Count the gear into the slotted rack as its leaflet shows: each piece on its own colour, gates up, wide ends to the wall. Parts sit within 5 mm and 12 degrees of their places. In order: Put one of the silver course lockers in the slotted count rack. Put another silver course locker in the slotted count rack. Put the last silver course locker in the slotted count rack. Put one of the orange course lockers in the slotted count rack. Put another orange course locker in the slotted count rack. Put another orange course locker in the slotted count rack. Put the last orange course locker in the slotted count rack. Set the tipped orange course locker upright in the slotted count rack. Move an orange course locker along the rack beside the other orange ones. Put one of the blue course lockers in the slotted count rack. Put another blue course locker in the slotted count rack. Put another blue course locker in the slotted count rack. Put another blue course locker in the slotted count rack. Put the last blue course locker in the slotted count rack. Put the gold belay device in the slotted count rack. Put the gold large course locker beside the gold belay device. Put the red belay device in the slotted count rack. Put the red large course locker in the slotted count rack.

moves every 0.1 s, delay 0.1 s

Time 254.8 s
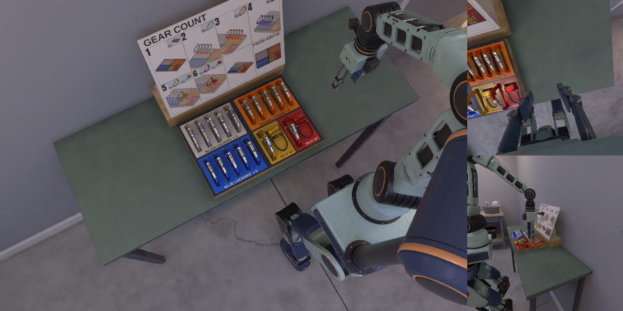C571 R585739393500600500588500548060e601623320

done
